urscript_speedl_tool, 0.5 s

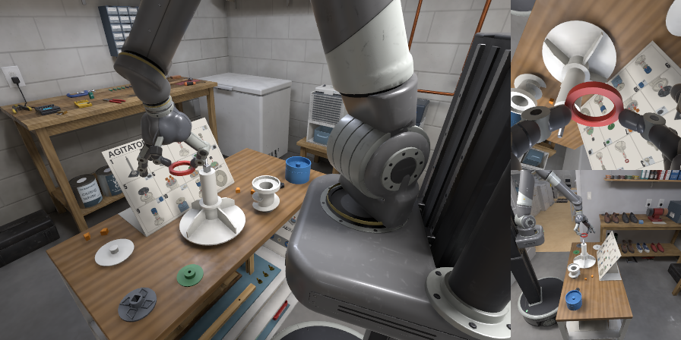R -206 329 623, 2 94 33, -100 0 6, 52, tips 0 -40 164, 30 95 176, 0 36 166, -30 95 176. Base. Camera 605, -1 49 87, 100 1 0

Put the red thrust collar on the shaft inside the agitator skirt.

speedl(in_tool([-0.127, -0.084, -0.017, 0.09, 0.02, 0.14]), a=5)
rq_move(193)
set_thumb([0.000, 0.000, 0.000])
set_index([0.000, 0.000, 0.000])
set_middle([0.000, 0.000, 0.000])
set_ring([0.000, 0.000, 0.000])
set_base([0.000, 0.000, 0.000])
